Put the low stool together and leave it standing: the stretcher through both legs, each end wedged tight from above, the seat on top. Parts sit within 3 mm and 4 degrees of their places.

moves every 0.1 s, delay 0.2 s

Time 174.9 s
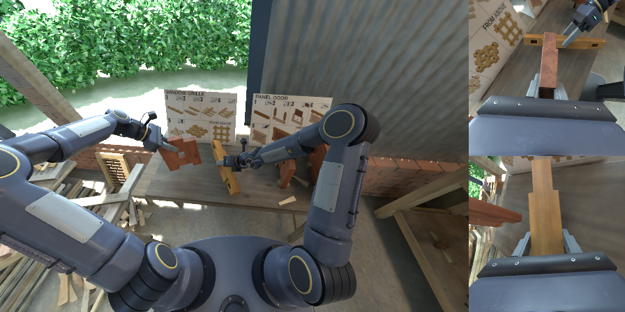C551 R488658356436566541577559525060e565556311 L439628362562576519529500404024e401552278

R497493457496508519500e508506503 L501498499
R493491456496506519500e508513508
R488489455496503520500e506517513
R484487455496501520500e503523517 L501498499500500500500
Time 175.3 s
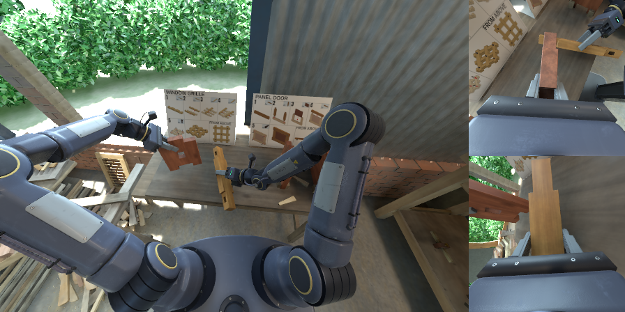C551 R486656341427552545563576515060e566557311 L439628362562576519529500404024e400552278

R479485457496499520500
R473482461496498520500
R467480468495497520500
R462479474495496520500
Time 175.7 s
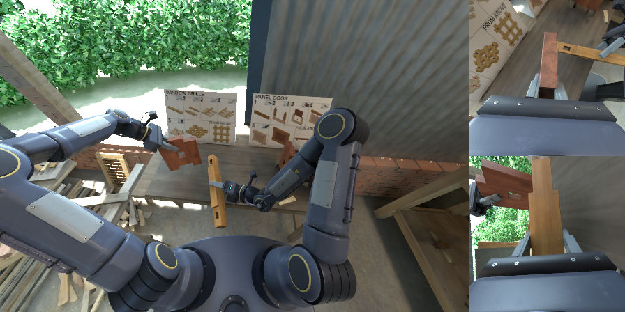C551 R476650322414530542537593509060e566566319 L439628362562576519529500404024e400552278

R458478484494494520500
R458478489491494520490
R465481499493495516490
R473485502495496512490
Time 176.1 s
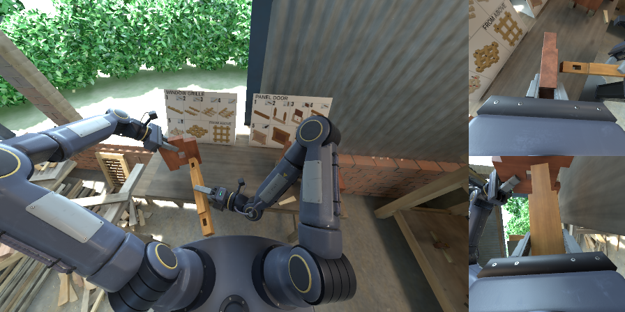C551 R459641317406508534510599503060e560578326 L439628362562576519530500404024e401552278

R483490503497497508500
R492495501499498504500
hold
R500498499
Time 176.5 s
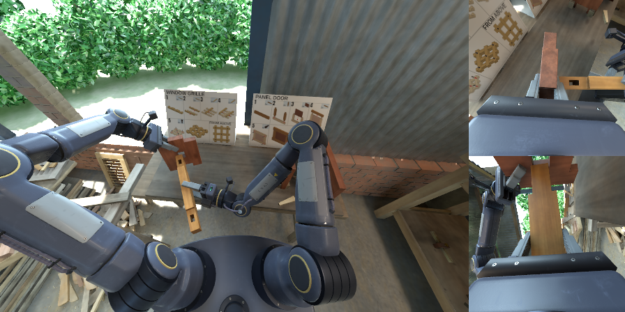C551 R453638318404501530501600500060e558583329 L439628362562576519529500404024e401552278

hold
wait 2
R501499499500500501500
hold
hold
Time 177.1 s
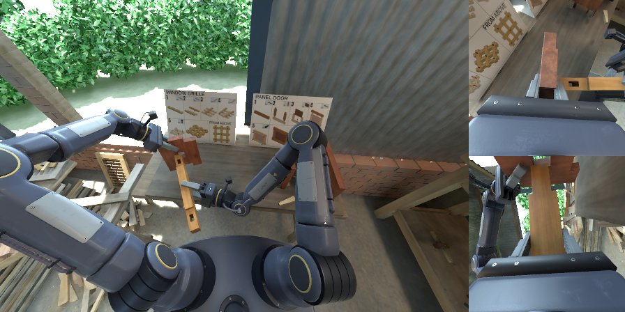C551 R453638318404501530501600500060e557583329 L439628362562576519529500404024e401552278

hold
hold
hold
L502497499
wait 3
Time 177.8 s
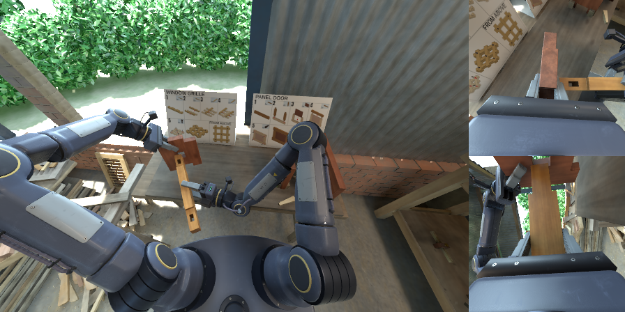C551 R453638318404500530500600500060e557584329 L439628362562576519529500404024e401552278

R501498499500502501500
R501499500500503501500
R501499500499504501500
R501499501498504501500
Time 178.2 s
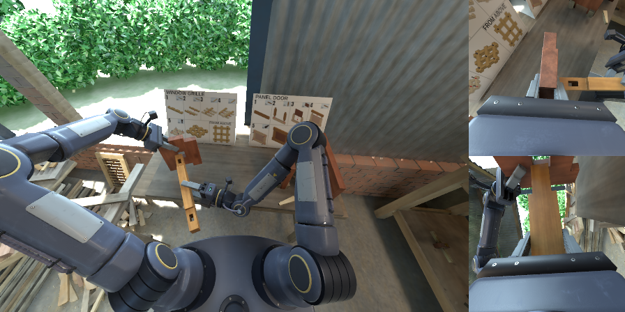C551 R453638318405500532500600500060e556584329 L439627362562576519529500404024e401552278

R501498500498504501500
R501499500
hold
hold
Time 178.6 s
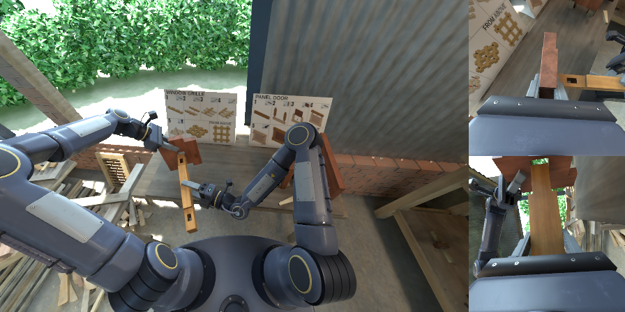C551 R453638319407500537499600497060e555585329 L439628362562576519529500404024e401552278

hold
R501498499500501500500
hold
R500498499
R500499500
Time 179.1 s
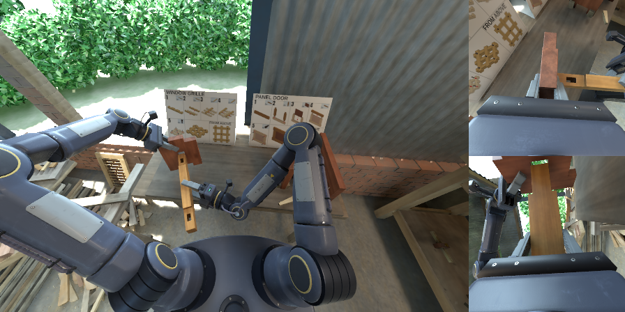C551 R453638319407500537499600497060e555585329 L439628362562576519529500404024e401552278

R500499501
R500499503 L501498498
R499499505
R498499508 L501497497
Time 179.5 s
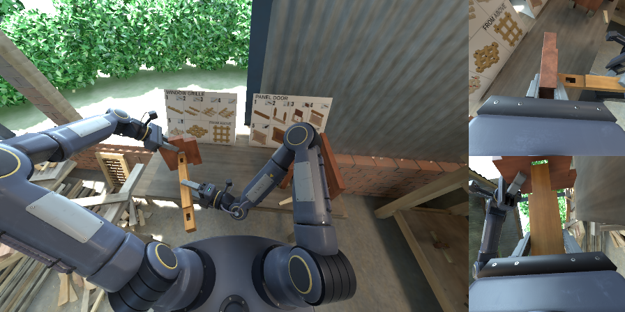C551 R452638320407500537499600497060e555585329 L439628362562576519529500404024e401552278

R497498511
R497498514 L502498497
R496499518 L502498497
R495499520 L502498496
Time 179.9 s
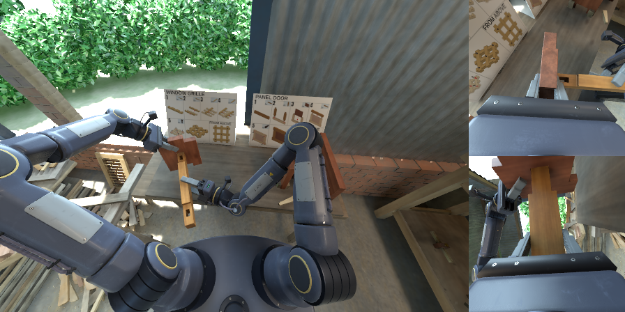C551 R451638325407500537499600497060e556585329 L439627361562576519530500404024e401552277

R494498521
R495498520 L501498497
R496499516 L501498497
R498499511 L501498497
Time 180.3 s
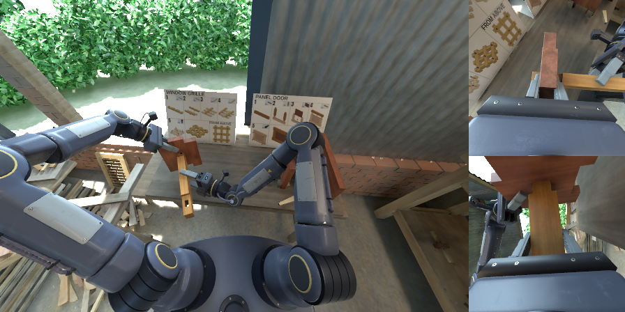C551 R448638335407500537499600497060e557585329 L440628360562576519529500404024e401551277

R499498506
R500498502 L501497498
hold
R501499500
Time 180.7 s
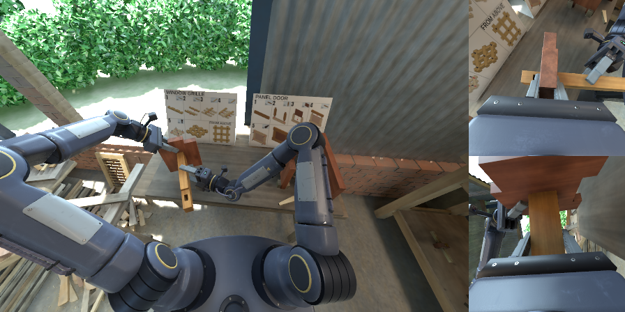C551 R447638337407500537499600497060e557585329 L440627360562576519530500404024e401551276

hold
hold
R501499500499500500518
hold
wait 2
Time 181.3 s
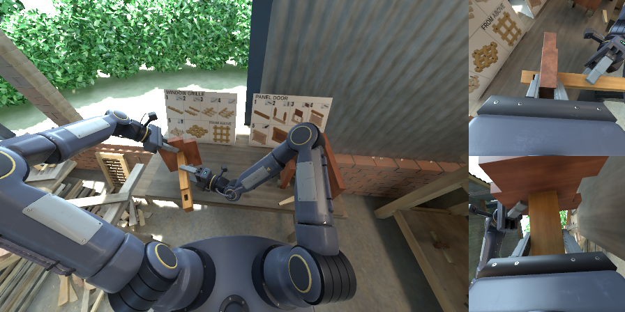C551 R447638337407500537499600497060e557585329 L439627360562576519530500405024e401551276

hold
hold
R504500497
R510500495
R519499492500500500503
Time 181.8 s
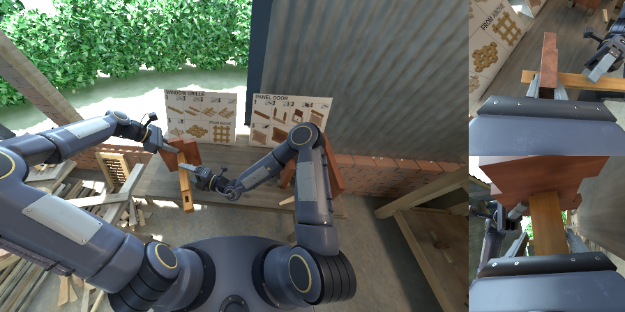C551 R447638337407500537499600496078e558585329 L440628360561577520529501404024e401551276

R528498488
R532498488501500497500
R531497491502499494500
R525496496502497489500
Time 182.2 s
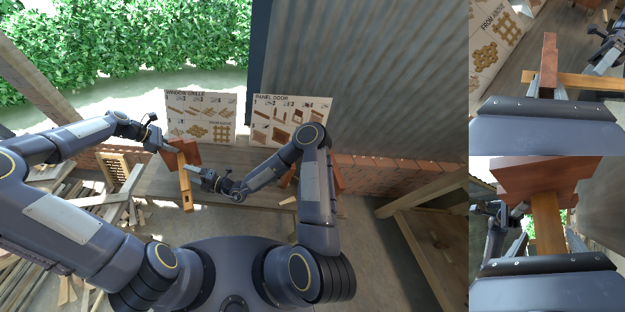C551 R457638333407502537501600497081e565582327 L440628360561577520529501404024e401551276

R520495500502496485500
R516493503503495482500
R515493505504495480500
R515492505504496480500
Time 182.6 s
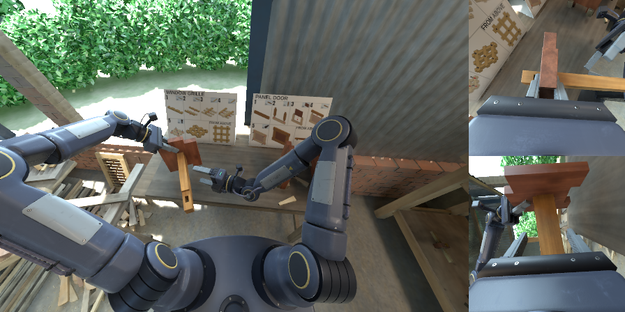C551 R465637333407516534517599500081e572567318 L440628360561577520529501404024e401551276

R516491504504496480500
R519491504504496480500 L501497499499498499500
R521491505505496481500 L502497501499496499500
R523491505505496481500 L503497503500493499500
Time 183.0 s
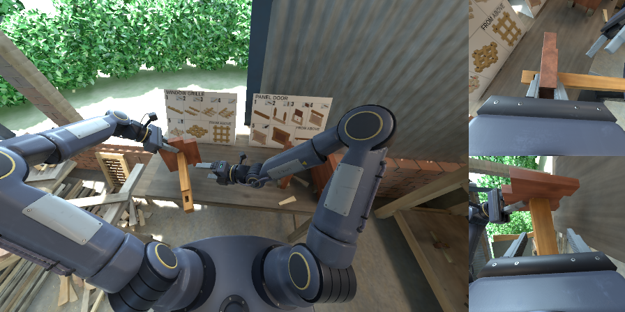C551 R471634335413540529544590507081e576553304 L440628360561577520530501404024e401551276

R523491505505496480500 L503497505500489500500
R525491504506497480500 L503497505499487500500
R527490504506498481500 L504497505499487499500
R529490503506498481483 L503497505499487498500
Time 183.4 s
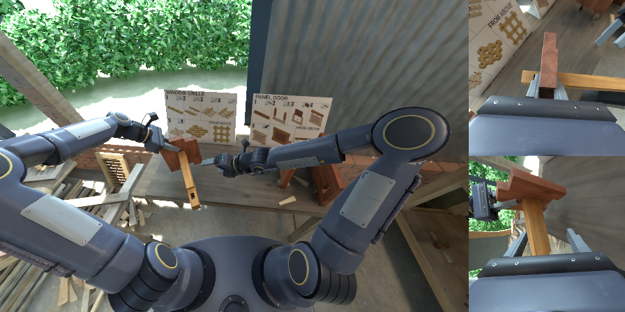C551 R480630338426561529566573516081e586552297 L440628362558577528542501409024e403548274

R531489503507498481500 L502497505499486499500
R533489503507498481500 L503497505499487499500
R536489503508499481500 L503496505500487499500
R540489503508500481500 L502496505500487499500
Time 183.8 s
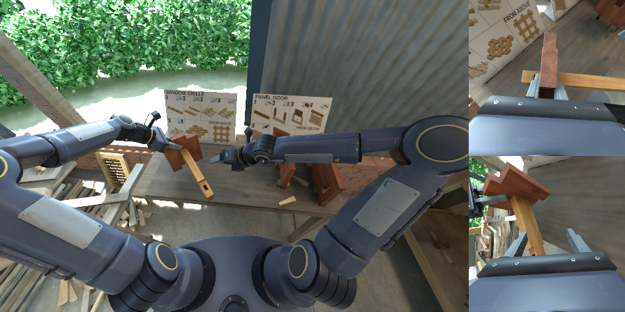C551 R492626339444576533583550524081e590548288 L441628365551577539559501419024e406546273

R545489502509501481500 L502496504499487499500
R549491502509503483500 L503497504499487499500
R553492502509505484500 L503497505500487499500
R556494501509507486500 L502497505500487499500
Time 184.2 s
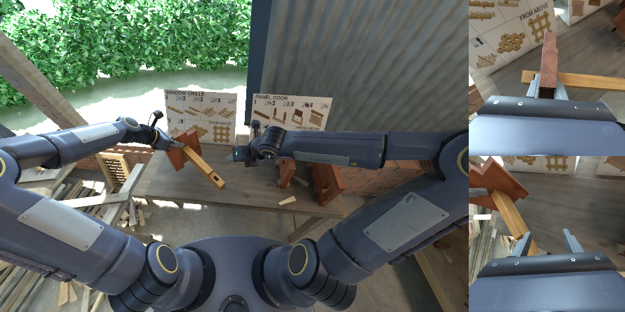C551 R512621341469584545594520528064e590541274 L442627368542577549575501434024e409543272

R560496500508509488500 L502497505500486498500
R561499499507512492500 L502497505500487498500
R562503498506515495500 L502497505499487499500
R559506497504517497500 L502497504499487499500
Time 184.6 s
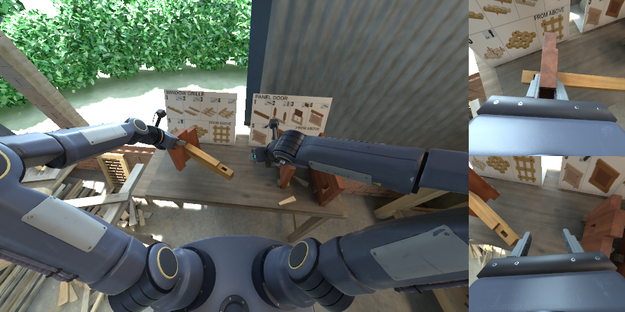C551 R533620342487582556598503519064e582534252 L443628371533576556586501449024e414541272

R556508497503517500500 L503497504500487499500
R545507496502515501500 L503497503500489498500
R530504496501510501500 L502496502500493498500
R515501498501506500500 L501496501501496498500
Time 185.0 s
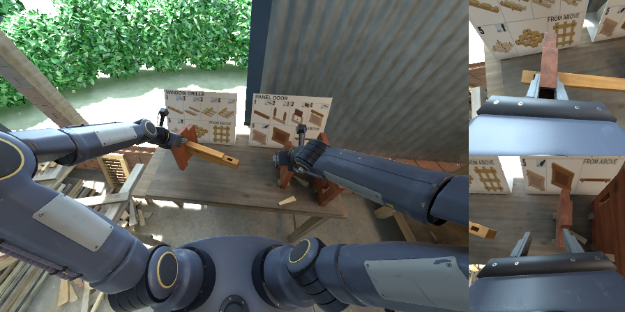C551 R556623341502579561600500496064e574532243 L443628373522577560594501465024e420538274

R506500499
hold
R500499498
hold
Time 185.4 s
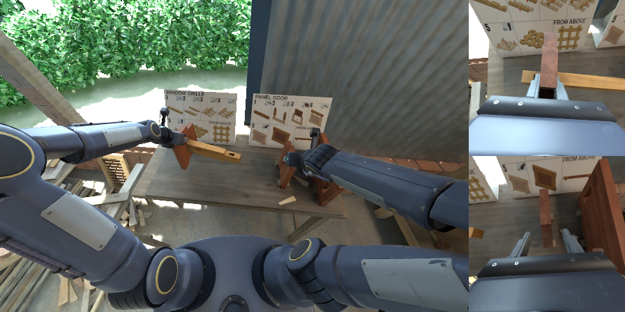C551 R562624341507578562599500489064e573531243 L443627374519576562595500470024e422538274

L501497498
R501502501
R501506504
R501512509499500500500
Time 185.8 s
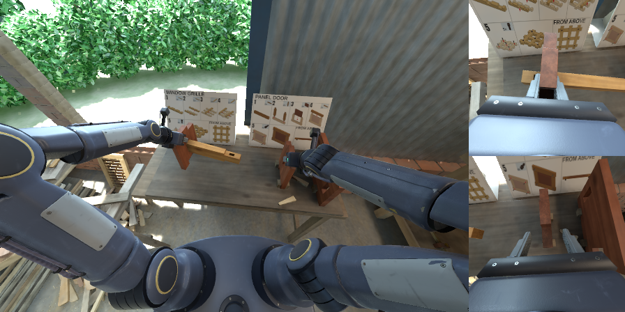C551 R562624341507578562599500489064e573532244 L444627374519576562595500470024e422538274

R501519514
R502522517
R502522517e540522538
R502518514e530520531
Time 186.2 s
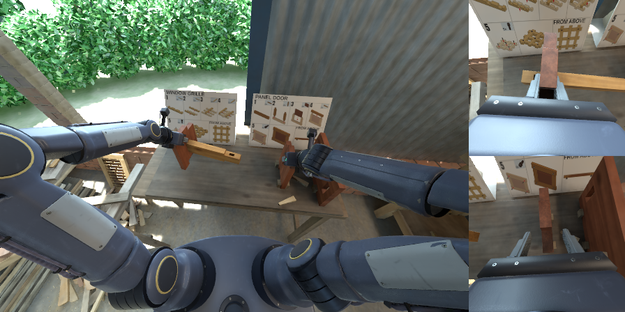C551 R562630346507579561599500489064e586536256 L444627374519576562595500470024e422538274

R501513510e521516523
R500508506501500500460
R500505503501500500460
R500502501500500500460
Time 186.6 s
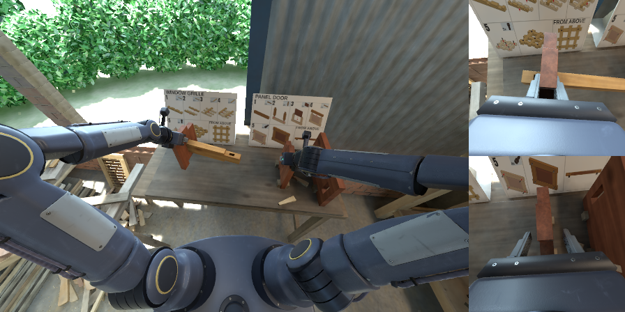C551 R563637352507579561599500489064e595543266 L443627373519576562595500470024e421538273

hold
R500499499500500500460
R501500498500500500460
R501500498500500500469
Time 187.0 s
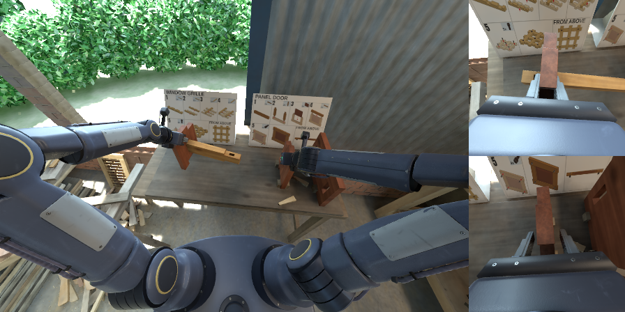C551 R563638352507579561599500489038e596543267 L443627373519576562595500470024e421538273

hold
hold
R500494498
R500486498
R500475500
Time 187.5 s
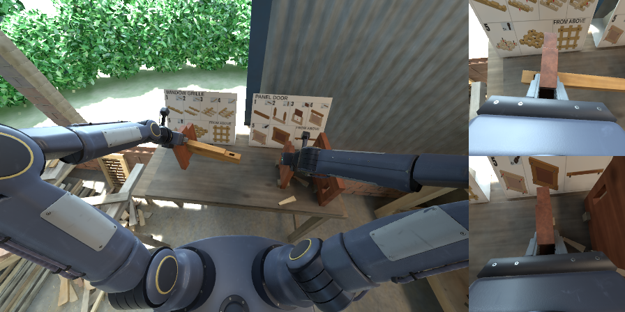C551 R563638352507579561599500489024e596543266 L443627373519576562595500470024e421538273

R500468500
R500471499
R500479499
R500488499
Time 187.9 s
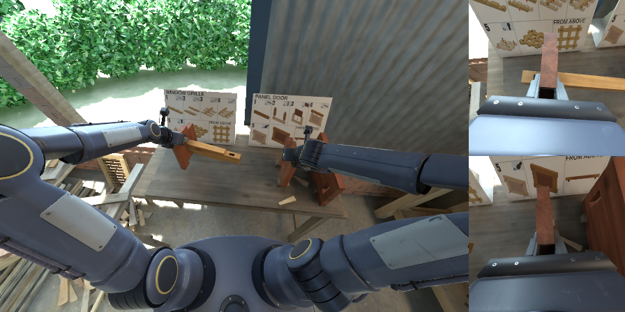C551 R563628352507579561599500489024e589538258 L443627373519576562595500470024e422538273

hold
hold
hold
hold
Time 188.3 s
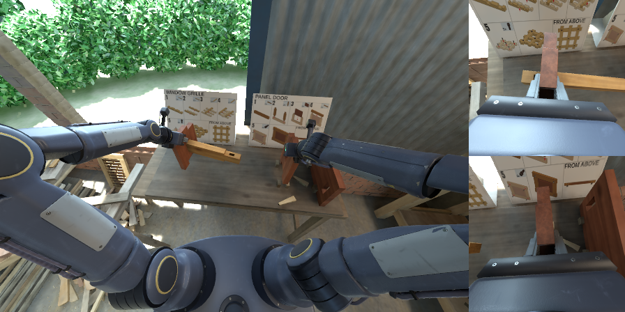C551 R563625352507579561599500489024e587537256 L443627373519576562595500470024e421538273

hold
hold
R499498498
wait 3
R492497499501501500500
R482496499501502500500
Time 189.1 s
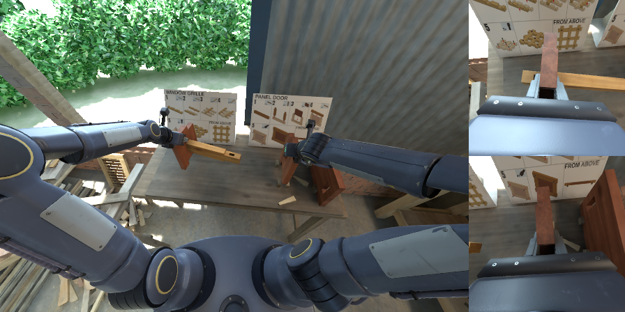C551 R562625352507579561599500489024e587537256 L443627373519576562595500470024e421538273

R467496499501504500500
R456498498501506501500
R446502496501506501500
R443505495501506501500
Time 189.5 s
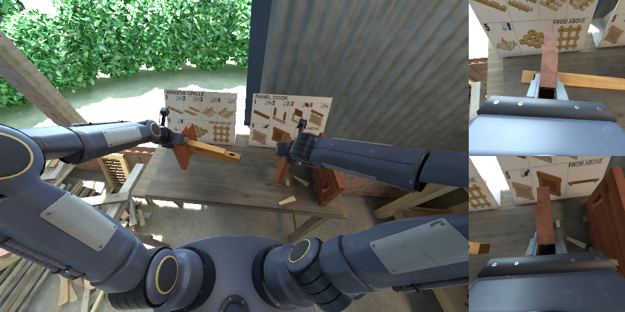C551 R548625352511579561598500482024e591540266 L443627374519576562595500470024e421538273

R441507495501506501500e485522569
R443507496501506502500
R449507497501505501500
R458506498501504501500
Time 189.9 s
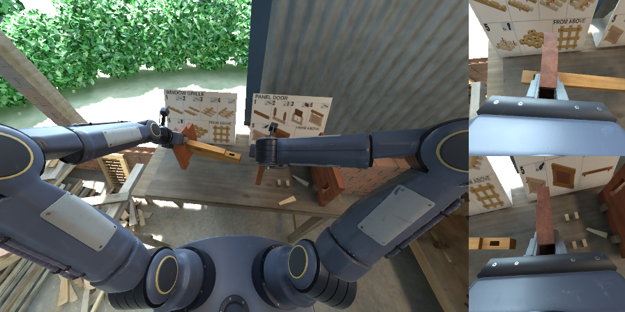C551 R527628351515578560597501474024e585548292 L443627373519576562595500470024e422538273

R474503498
R488500498
R496498498500500500500
hold
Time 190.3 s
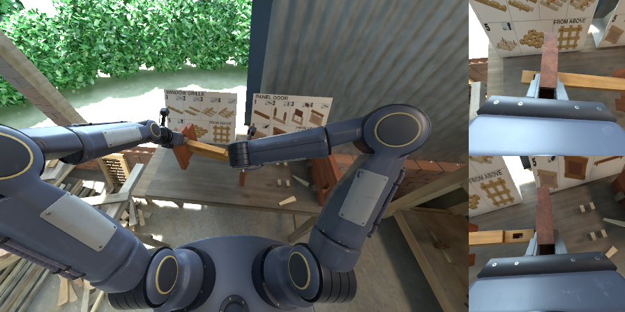C551 R515630350517578560596502470024e576552303 L444627373519576562595500470024e422538273

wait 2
R500498499
hold
R498498500
R497498500
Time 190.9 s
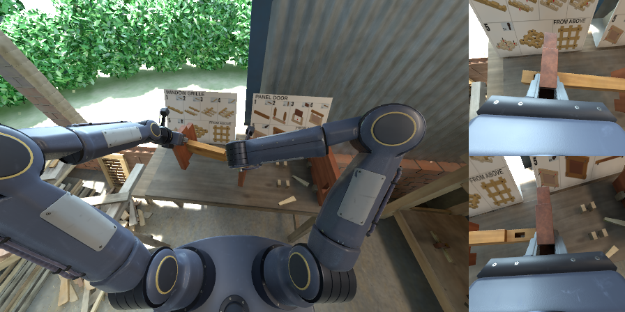C551 R514630350517579559595502470024e575552303 L444627373519576562595500470024e422538273

R495498501
R494498501
R492498501
R489498502
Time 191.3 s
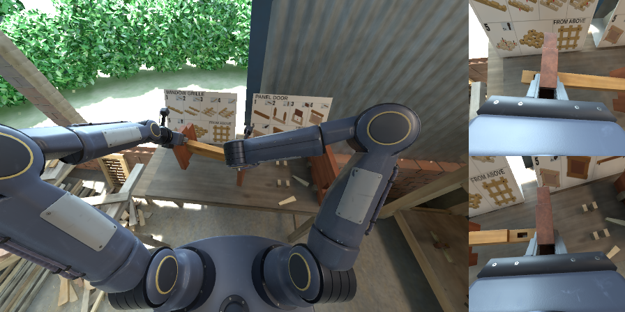C551 R512630351517579559595502470024e573552305 L444627373519576562595500470024e422538273

R486497503
R484496504
R481495504
R479494505501500499500e482509513 Le504499502
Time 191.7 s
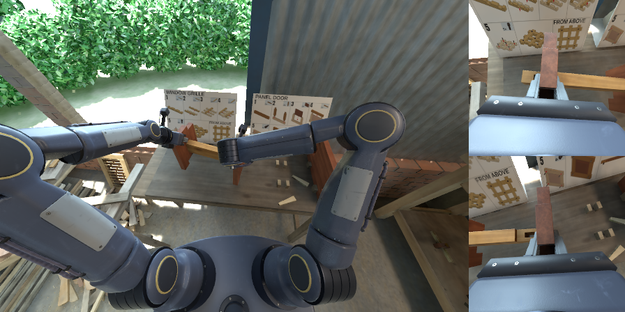C551 R506629353517579559595502470024e569554308 L444627373519576562595500470024e422538273

R477494505e480509513
R478494506
R482494505 L501498498
R486496503 L502499498
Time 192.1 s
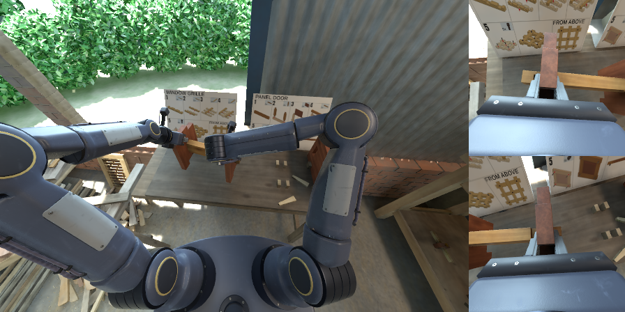C551 R498628356518578559595501470024e561557312 L444627373520576562595499470024e423537273

R491502501 L502503498
R495508500 L502508498
R498514499 L502514498500500499500
R499517499500500500500 L503517498
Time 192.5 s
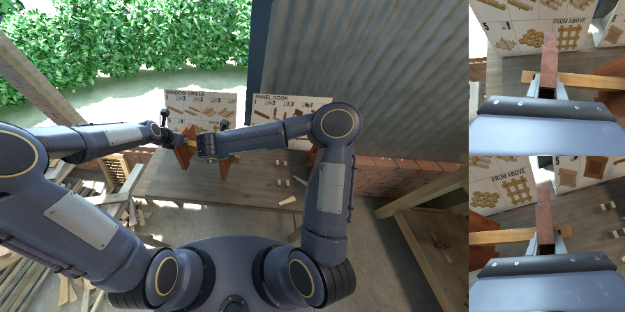C551 R493630357518578559595500470024e557559314 L444630373519576562595500470024e423538274

R500516498 L503516498
R500513498 L503512498
R500507498 L503506498
R500503498 L502502498
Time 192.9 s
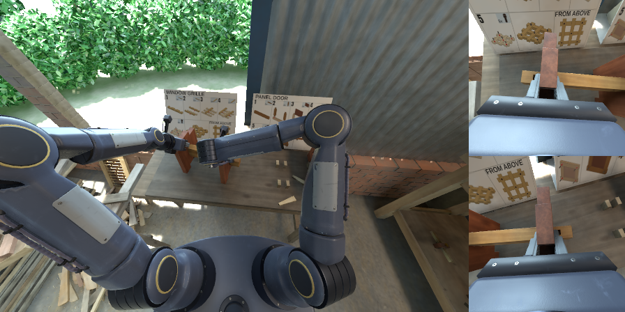C551 R493637357519579559595500470024e555562316 L444637373519576562596500470024e422540279

R500500499 L503499498
hold
hold
R501501499500500500518 L503500499500500500518
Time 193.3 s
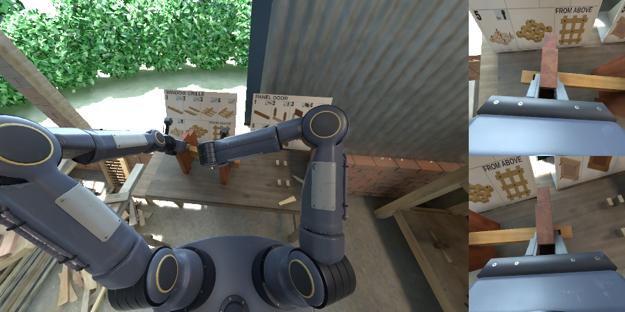C551 R493638357519579559595500470024e555562317 L444638373519576562596500470024e421540280

hold
hold
R501500499
hold
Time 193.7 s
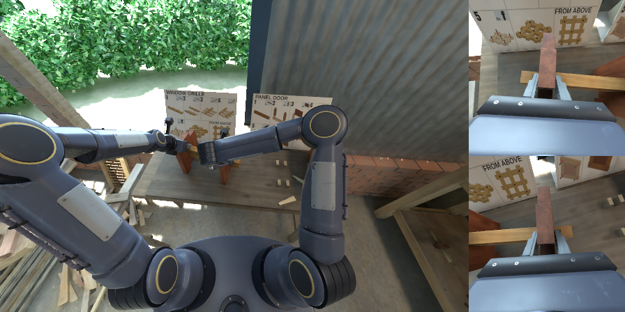C551 R493638357519579559595500470042e555562317 L444638374519576562596500470042e422540280

hold
R500497497500500500514 L500497496500500500514
R499492493 L499492493
R497484487 L497485487
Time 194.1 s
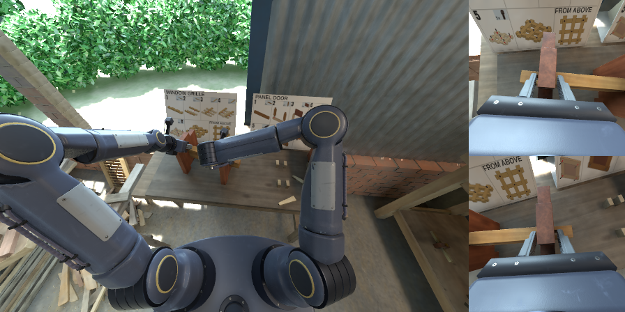C551 R493638357519579559595500470056e554562317 L444638373519576562596500470056e422540280

R496476481 L495476480
R497470476 L497471476500501499500
R502468474500501500500e505485486 L505469476498502498500
R513474475500503500500 L518471479496503495500
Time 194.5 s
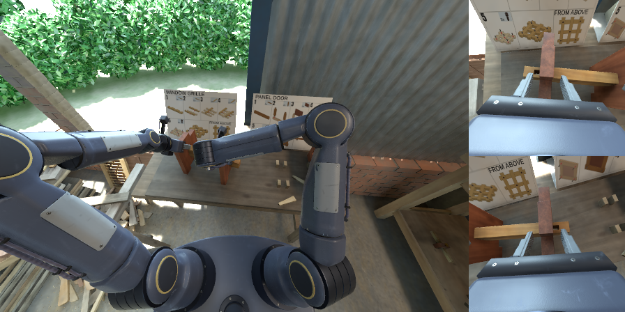C551 R492628349519579559595500470056e554557313 L443628365521576561595499470056e421537269

R528485476500507500500 L533473484494505492500
R541499477500510500494 L541476489491508489490
R550512479499513500500 L544479492489510488500
R553522480499516501500e526496489 L542482494488511487500e497504515
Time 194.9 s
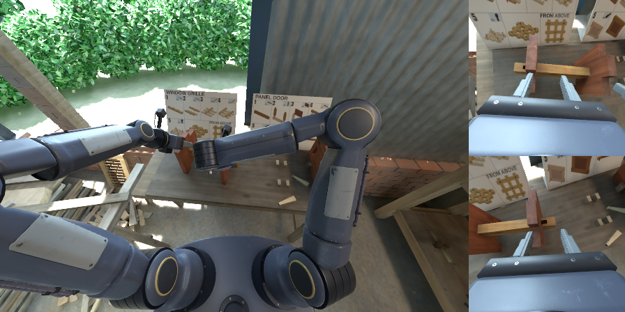C551 R501623341523578557593500462056e561551306 L453619360532578553592487464056e422534261

R551526481499518502500e523499493 L538485494488511488500e496505519
R548528481498519503500e522500493 L533487494488511488500
R547529481497519504500e522500492 L532488492487512488500
R543528482496518506500e523502492 L529490491487512489500
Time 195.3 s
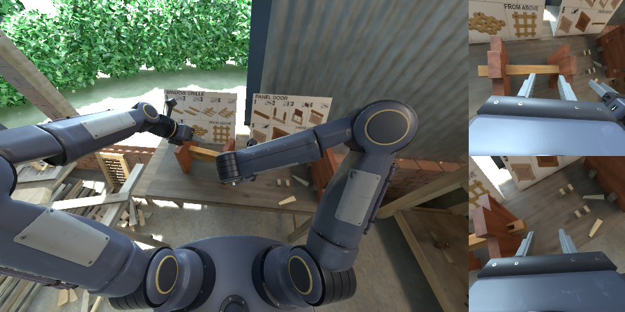C551 R522633333534580549581502441050e571549302 L469612358552579533582464455046e421536268

R540528482496519507500 L527490490487512489500
R537528482495518508500 L525490490487512489500
R534528482493516510500 L523491489486512489500
R531527483491515511500 L521491488486512490500
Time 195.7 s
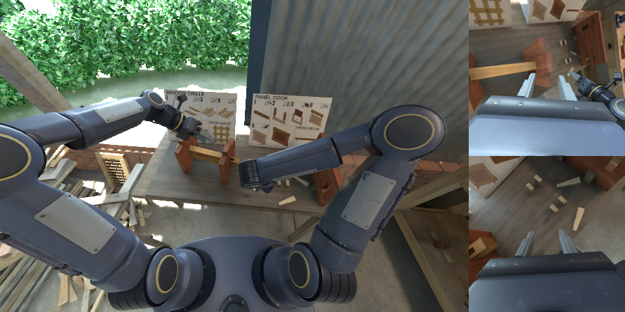C551 R540647325536587533560505420050e581550298 L481608353569572505564441451046e421539277

R528525484491514512500 L519492488487511491500
R526524484491513512500e529506482 L516493490489509492500
R525523485491512512500 L513494492492507494500
R520518488493509510500 L508496495495505496500
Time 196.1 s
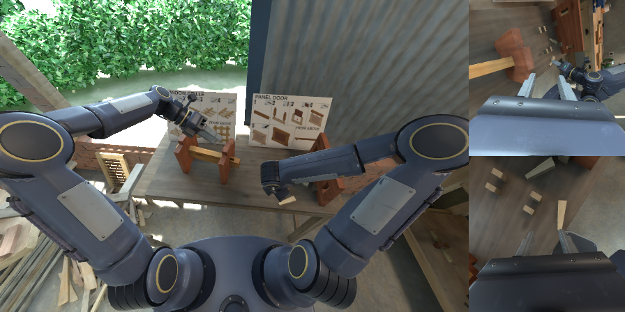C551 R551656319527595517544503410050e592551290 L488605350576563484551427454046e421544287

R514513491495507507500
R507507494497504504500
L500499499
hold
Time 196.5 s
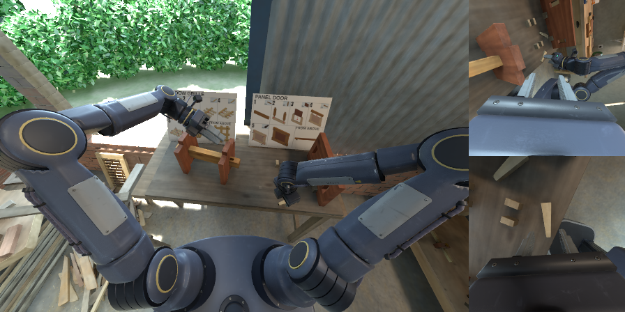C551 R557663316517598506534500406050e599553286 L490604349577559478546423455046e422546290

R500499499
hold
hold
L499500499
L498500499
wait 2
